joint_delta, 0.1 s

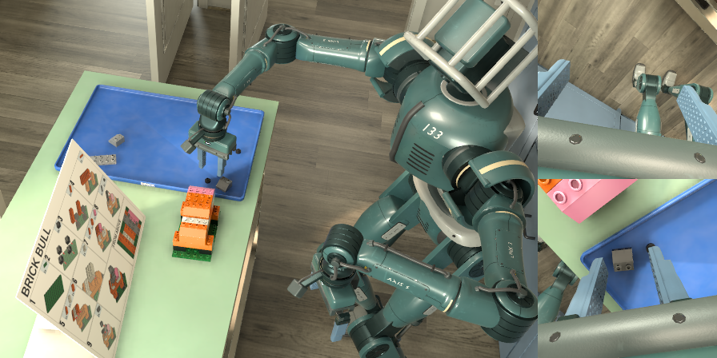R joints 86 35 -87 79 -94 90 -2, 546 -193 112, 1 -1 -100, 73 -69 1, 43. L joints 109 64 -98 103 100 -97 39, 441 329 220, 0 0 -100, 0 -100 0, 110. Torso joints 365. Base. Camera 825 927 1335, -25 -63 -74, -96 29 8

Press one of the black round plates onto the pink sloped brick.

R470538491493483473539471 L500500500500500500500500 B500500500
